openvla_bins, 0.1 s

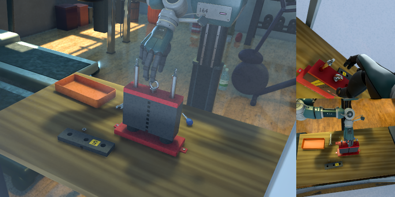R 23 -80 832, -15 84 52, -43 42 -80, 65, tips 15 7 124, 24 87 125, 6 87 125, -10 40 66, -21 39 60. Base. Camera 1395, 7 -87 -49

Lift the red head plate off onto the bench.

128 133 131 128 128 128 172 128 128 128 128 128 128 128 128 128 128 128 128 128 128 128 128 128 128
